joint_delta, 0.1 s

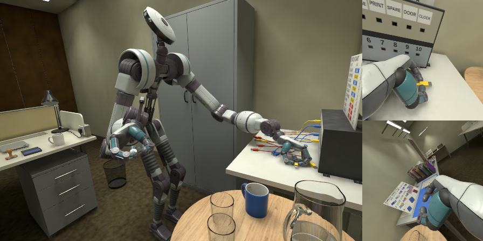R joints 8 19 31 133 -13 -63 111, 536 -617 1041, 93 -16 -34, -17 -99 1, 6, tips 24 39 133, 26 77 136, 9 54 93. L joints 55 24 -41 77 39 -37 56, 872 48 781, 15 -67 -73, -98 -21 -1, 2, tips 25 -42 133, 27 -74 135, 9 -54 93. Torso joints 492. Base. Camera 909 -915 1251, -58 77 -24, 81 59 -7

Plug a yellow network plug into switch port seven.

R500500500500500500500501t500500500i500499500m500500500 L500500500499500501499498t502486493i503514493m500501496 B500500500
